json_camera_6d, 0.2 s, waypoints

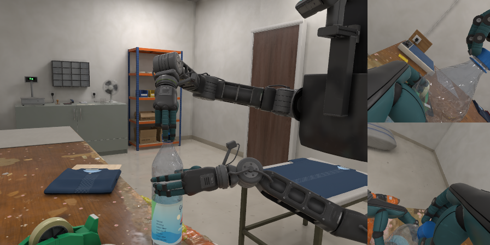R -40 35 760, -2 99 16, -1 16 -99, 24, tips 14 27 124, 24 63 125, 6 68 125, -10 40 61. L -43 154 778, -79 10 61, 60 -11 80, 82, tips 15 -3 125, 21 -103 125, 4 -97 125, -13 -98 122. Camera 479, 2 -99 -15
{"right": {"position": [-0.040, 0.035, 0.760], "rotation": [1.000, 0.024, -0.011, -0.015, 0.156, -0.988], "gripper": 0.024, "thumb": [0.014, 0.027, 0.124], "index": [0.024, 0.063, 0.125], "middle": [0.006, 0.068, 0.125], "ring": [-0.010, 0.040, 0.061]}, "left": {"position": [-0.043, 0.154, 0.778], "rotation": [-0.146, -0.989, -0.022, 0.596, -0.106, 0.796], "gripper": 0.082, "thumb": [0.015, -0.003, 0.125], "index": [0.021, -0.103, 0.125], "middle": [0.004, -0.097, 0.125], "ring": [-0.013, -0.098, 0.122]}}

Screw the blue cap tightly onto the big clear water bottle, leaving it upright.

{"right": {"position": [-0.040, 0.035, 0.759], "rotation": [0.929, 0.080, -0.362, -0.370, 0.136, -0.919], "gripper": 0.008, "thumb": [0.018, 0.055, 0.114], "index": [0.022, 0.047, 0.120], "middle": [0.005, 0.053, 0.119], "ring": [-0.010, 0.041, 0.059]}, "left": {"position": [-0.042, 0.155, 0.777], "rotation": [-0.148, -0.989, -0.009, 0.604, -0.098, 0.791], "gripper": 0.067, "thumb": [0.015, -0.028, 0.124], "index": [0.021, -0.094, 0.128], "middle": [0.004, -0.089, 0.125], "ring": [-0.012, -0.095, 0.123]}}
